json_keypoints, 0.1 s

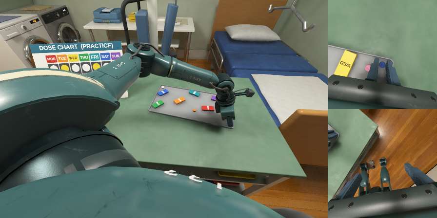R 375 -180 345, 0 0 -100, 0 -100 0, 110. L 559 109 20, 21 -37 -90, -87 -50 0, 19. Base. Head 45 47. Camera 86 56 499, 48 48 -73, 71 -71 0
{"right": {"points": [375.3, -180.2, 465.4, 375.3, -115.2, 345.4, 375.3, -245.2, 345.4]}, "left": {"points": [534.0, 153.5, 128.1, 542.7, 99.3, 19.7, 576.3, 118.7, 19.6]}, "base": [0.0, 0.0, 0.000], "head": [0.783, 0.818]}

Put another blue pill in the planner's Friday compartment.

{"right": {"points": [375.0, -180.1, 465.3, 375.0, -115.0, 345.3, 375.0, -245.0, 345.3]}, "left": {"points": [534.1, 153.5, 128.2, 542.5, 99.3, 19.7, 576.2, 118.6, 19.7]}, "base": [0.1, -0.1, 0.000]}
